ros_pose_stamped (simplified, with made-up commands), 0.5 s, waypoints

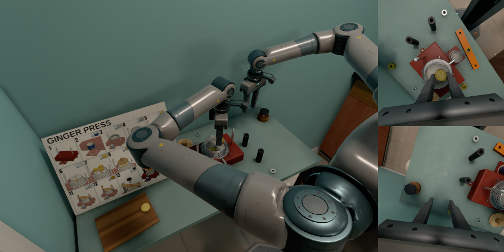R 615 -223 145, 0 0 -100, -5 100 0, 50. L 537 41 148, -1 1 -100, -77 63 1, 36. Base. Camera 52 491 841, 62 -39 -68, -56 -83 -4
right_pose: {position: {x: 0.6153, y: -0.2227, z: 0.1452}, orientation: {x: 0.026, y: -1.000, z: 0.001, w: 0.001}}
right_gripper: {position: 0.0500}
left_pose: {position: {x: 0.5366, y: 0.0407, z: 0.1483}, orientation: {x: 0.428, y: -0.904, z: -0.004, w: 0.002}}
left_gripper: {position: 0.0360}
base: {forward: 0.0000, left: 0.0000, turn_left: 0.000}

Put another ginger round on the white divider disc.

right_pose: {position: {x: 0.6150, y: -0.2220, z: 0.1455}, orientation: {x: 0.026, y: -1.000, z: 0.001, w: 0.001}}
left_pose: {position: {x: 0.5442, y: 0.0224, z: 0.1305}, orientation: {x: 0.428, y: -0.904, z: 0.001, w: 0.001}}
left_gripper: {position: 0.0341}
base: {forward: 0.0000, left: -0.0001, turn_left: 0.000}
